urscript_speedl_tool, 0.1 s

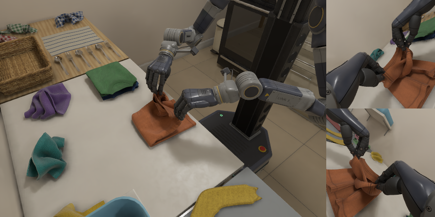R -17 533 619, -17 88 -45, -32 -48 -82, 0, tips 12 42 125, 22 49 125, 4 54 127, -13 47 122, -27 49 109. L 57 534 512, -48 87 -1, 87 48 2, 0, tips 12 -44 123, 22 -50 125, 3 -53 128, -12 -47 121, -28 -49 109. Base. Camera 1415, 0 71 70, 100 0 0

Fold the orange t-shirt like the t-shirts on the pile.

speedl(in_tool([0.036, -0.076, 0.028, -0.28, 0.03, 0.02]), a=5) # right
rq_move(255) # right
set_thumb([0.000, 0.000, 0.000]) # right
set_index([0.000, 0.000, 0.000]) # right
set_middle([0.000, 0.000, 0.000]) # right
set_ring([0.000, 0.000, 0.000]) # right
set_little([0.000, 0.000, 0.000]) # right
speedl(in_tool([0.038, 0.074, 0.027, 0.25, 0.00, -0.01]), a=5) # left
rq_move(255) # left
set_thumb([0.000, 0.000, 0.000]) # left
set_index([0.000, 0.000, 0.000]) # left
set_middle([0.000, 0.000, 0.000]) # left
set_ring([0.000, 0.000, 0.000]) # left
set_little([0.000, 0.000, 0.000]) # left
set_base([0.000, 0.000, 0.00])
